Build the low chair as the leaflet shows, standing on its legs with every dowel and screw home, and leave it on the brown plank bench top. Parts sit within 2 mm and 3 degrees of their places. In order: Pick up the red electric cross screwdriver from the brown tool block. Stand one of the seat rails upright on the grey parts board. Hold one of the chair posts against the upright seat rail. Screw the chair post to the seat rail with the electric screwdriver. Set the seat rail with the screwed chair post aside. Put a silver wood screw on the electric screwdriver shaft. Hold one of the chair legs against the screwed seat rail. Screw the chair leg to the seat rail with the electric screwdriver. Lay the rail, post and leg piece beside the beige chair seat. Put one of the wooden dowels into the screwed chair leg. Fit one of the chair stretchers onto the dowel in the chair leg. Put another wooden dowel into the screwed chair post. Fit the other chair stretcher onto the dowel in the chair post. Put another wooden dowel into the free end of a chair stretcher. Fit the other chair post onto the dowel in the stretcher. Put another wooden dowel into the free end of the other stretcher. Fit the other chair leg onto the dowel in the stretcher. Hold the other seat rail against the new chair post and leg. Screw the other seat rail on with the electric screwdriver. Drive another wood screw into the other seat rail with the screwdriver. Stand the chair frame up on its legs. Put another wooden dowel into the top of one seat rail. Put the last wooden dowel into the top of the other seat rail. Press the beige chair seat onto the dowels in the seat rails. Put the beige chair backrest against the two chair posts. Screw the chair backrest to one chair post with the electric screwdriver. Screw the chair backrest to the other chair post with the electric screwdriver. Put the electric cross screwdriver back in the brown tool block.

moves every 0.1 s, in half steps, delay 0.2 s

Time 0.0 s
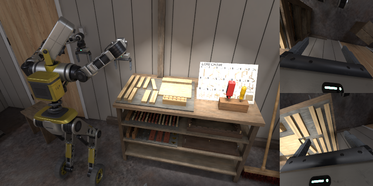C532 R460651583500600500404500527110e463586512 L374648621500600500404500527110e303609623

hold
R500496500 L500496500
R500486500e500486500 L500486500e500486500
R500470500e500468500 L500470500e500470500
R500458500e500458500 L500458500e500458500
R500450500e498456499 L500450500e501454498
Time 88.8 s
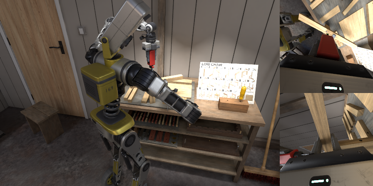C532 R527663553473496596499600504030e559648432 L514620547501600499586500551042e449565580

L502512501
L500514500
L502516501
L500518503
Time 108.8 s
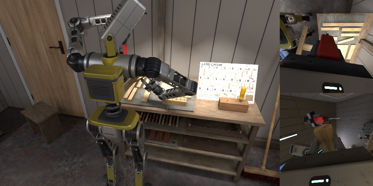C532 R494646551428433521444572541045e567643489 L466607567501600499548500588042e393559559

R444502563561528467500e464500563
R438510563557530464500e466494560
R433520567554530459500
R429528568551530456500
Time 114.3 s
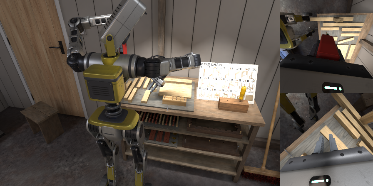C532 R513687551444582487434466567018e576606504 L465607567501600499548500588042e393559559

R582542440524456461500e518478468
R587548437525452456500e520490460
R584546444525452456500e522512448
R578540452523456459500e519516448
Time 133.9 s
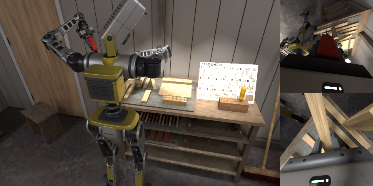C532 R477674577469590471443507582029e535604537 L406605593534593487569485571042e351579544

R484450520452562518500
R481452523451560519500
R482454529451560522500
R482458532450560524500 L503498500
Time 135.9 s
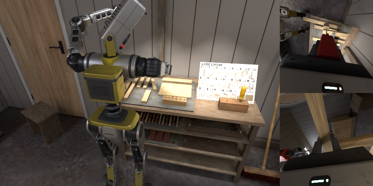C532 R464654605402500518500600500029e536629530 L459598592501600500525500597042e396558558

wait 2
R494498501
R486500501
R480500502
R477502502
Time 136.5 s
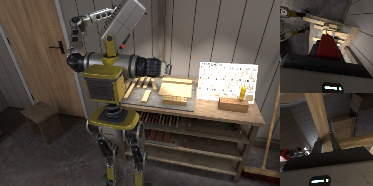C532 R464654605402500518500600500029e536629530 L459598592501600500525500597042e396558558

R482502500
R487504500
R494506501
R497508500
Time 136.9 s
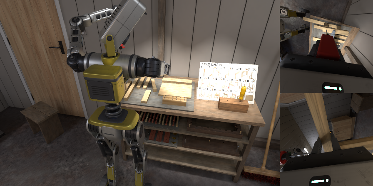C532 R459654605402500518500600500029e533630531 L459598592501600500525500597042e396558558

hold
R500504500498500499500
hold
hold
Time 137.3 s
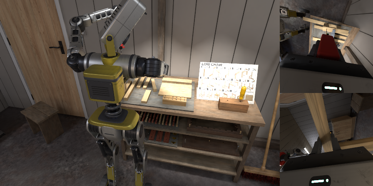C532 R459655605402500518500600500029e532630531 L459598592501600500525500597042e396558558

hold
R498498499
R498496499
R499496502
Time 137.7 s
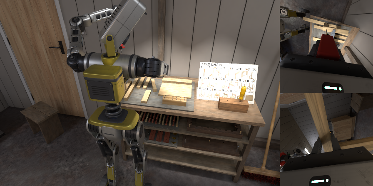C532 R459655605402500517500600499029e532630531 L459598592501600500525500597042e396558558

R497496503
R496500502
R497504500
R500504500
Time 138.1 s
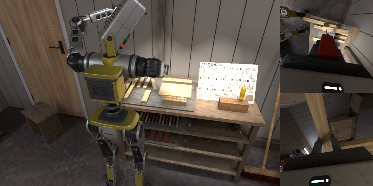C532 R458655606402500517500600499029e531630531 L459598592501600500525500597042e396558558

hold
hold
hold
hold
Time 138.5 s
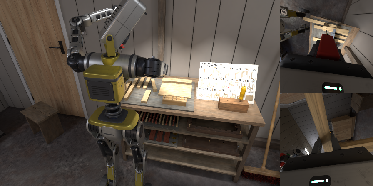C532 R458655606402500517500600499029e531630531 L459598592501600500525500597042e396558558

L497504500
L496512502
L497518503
L497518503
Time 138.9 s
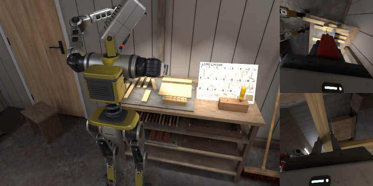C532 R458655606402500517500600499029e531630531 L458599592501600500525500597042e395558558

L499516502
L499514502
L499514502
L500512500
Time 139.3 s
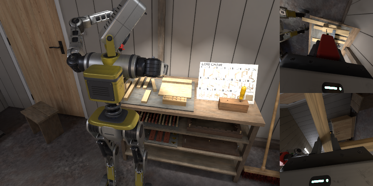C532 R458655606402500517500600499029e531630531 L458603592501600500525500597042e394560559

L500512500
L500514500
L500518500
L501518498
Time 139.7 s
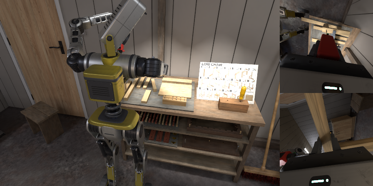C532 R458655606402500518500600499029e531630531 L458607592501600500525500597042e393561560

L501516498
L500512500
L500512500
L500512500
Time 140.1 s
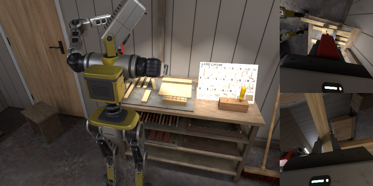C532 R458655606402500517500600499029e531630531 L458611592501600500525500597042e393563561

L500508500
R500502500 L498506499
hold
hold
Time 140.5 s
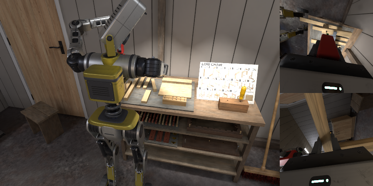C532 R458655606402500518500600499029e531630531 L458613592502600500525500597042e392563561

hold
L499508502
L499510502
L500512500
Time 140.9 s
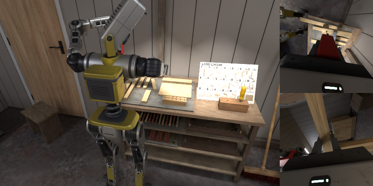C532 R458655606402500518500600499029e531630531 L458613592502600500525500597042e392563561

L500514500
L499516502
L499518502497500500500
hold
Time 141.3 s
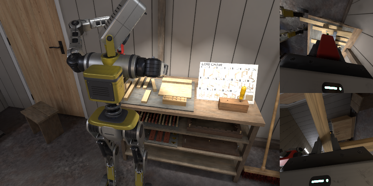C532 R458655606402500518500600499029e531630531 L458613592502600500525499597042e392564561

L499520502
hold
hold
L500520500
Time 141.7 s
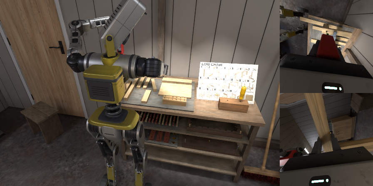C532 R458655606402500518500600499029e531630531 L458613592502600500524500597042e392564561

hold
L499520502
L499520502
hold
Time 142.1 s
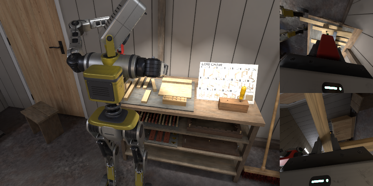C532 R458655606402500518500600499029e531630531 L458613592502600500524499597042e392564561

L502520501
hold
L499520502
L499520502
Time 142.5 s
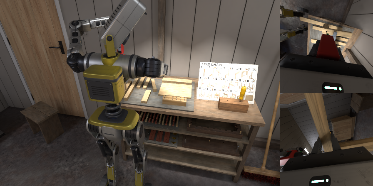C532 R458655606402500518500600499029e531630531 L458614592502600500524500597042e392564561

L499520502
L500522500
hold
hold
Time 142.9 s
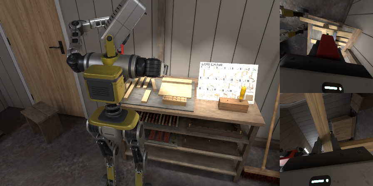C532 R458655606402500518500600499029e531630531 L458614592502600500524500597042e392564561

hold
hold
L499520502
L499522502
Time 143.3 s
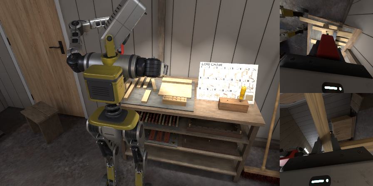C532 R458655606402500518500600499029e531630531 L458614592502600500524500597042e392564561

L500526500
L502530501
hold
hold
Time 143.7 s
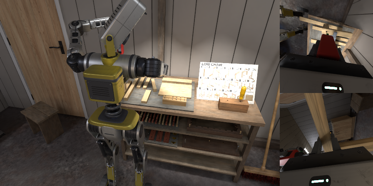C532 R458655605402500518500600499029e531630531 L458615592502600500524499597042e392564561

L499530502
hold
hold
L500530503
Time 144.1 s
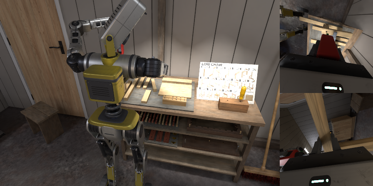C532 R458655605402500518500600499029e531630531 L458615592502600500524499597042e392565561

hold
hold
hold
L499530502
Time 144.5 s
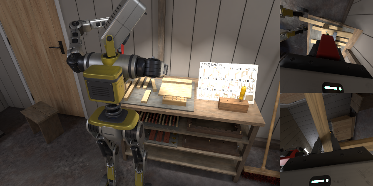C532 R458655605402500517500600499029e531630531 L458615592502600500524500597042e392565561

hold
hold
hold
L500530500
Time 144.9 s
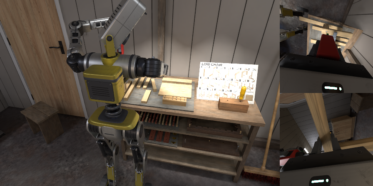C532 R458655605402500517500600499029e531630531 L458616592502600500523500597042e392565561

hold
hold
L500530503
hold
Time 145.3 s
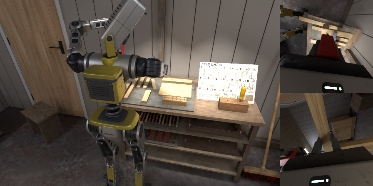C532 R458655605402500518500600499029e531630531 L458616592502600500523499597042e392565561

L499530502
hold
L499530502
hold
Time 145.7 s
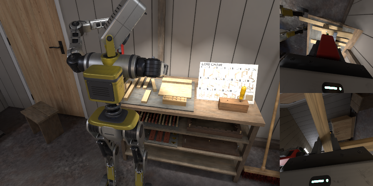C532 R458655605402500518500600500029e531630531 L458616592502600500523500597042e392565562

hold
L499532502
L499536502
L499538502
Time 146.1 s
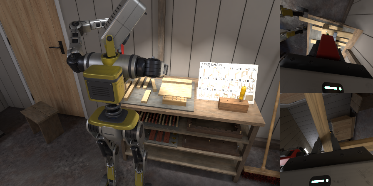C532 R458655605402500518500600499029e531630531 L458617592502600500523500597042e392565562

hold
L500538503
hold
hold
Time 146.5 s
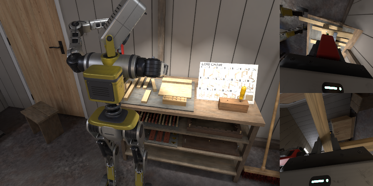C532 R458655605402500518500600500029e531630531 L458617592502600500523499597042e392565562

hold
L499536502
hold
hold
L499522502
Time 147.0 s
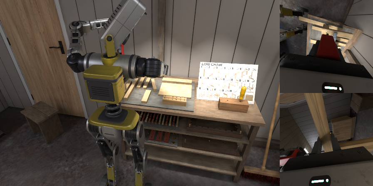C532 R458655605402500518500600500029e531630531 L458617592502600500523499597042e392565562

L499510502
L500504500
L500498500
L500490500
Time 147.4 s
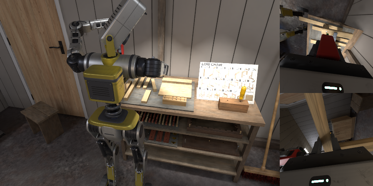C532 R458655606402500518500600500029e531630531 L458617592502600500524500597042e392565562

L500480500
L501462498
L503450500
L502442501
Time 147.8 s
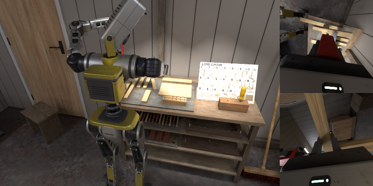C532 R458655606402500517500600499029e531630531 L458611592502600499525501597042e393564561

L499442502
L500454500
L500470500
L500484500
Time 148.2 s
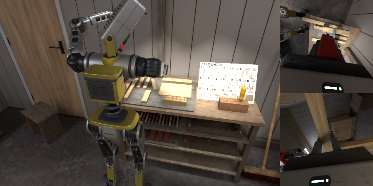C532 R458655606402500517500600500029e531630531 L458601592502600499525501597042e395560559

hold
hold
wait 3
L500502503
hold
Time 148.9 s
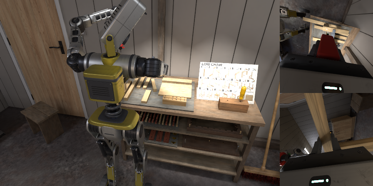C532 R458655606402500517500600499029e531630531 L458599592502600499525500597042e395559559

hold
hold
R500500500500500500500
hold
hold
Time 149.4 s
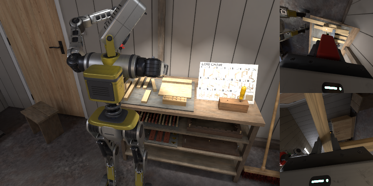C532 R458655606402500517500600500029e531630531 L458600592502600499525501597042e395559559

hold
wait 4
R500500500500500500517
hold
hold
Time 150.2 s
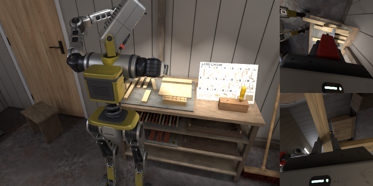C532 R458655606402500517500600500038e531630531 L458600592502600499525500597042e395559559

hold
R501500498
R515502497
R532502495
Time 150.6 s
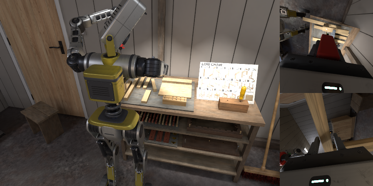C532 R458655606402500517500600500046e531630531 L458600592502600499525501597042e395559559

R546502491
R552496490
R539480490
R522458492
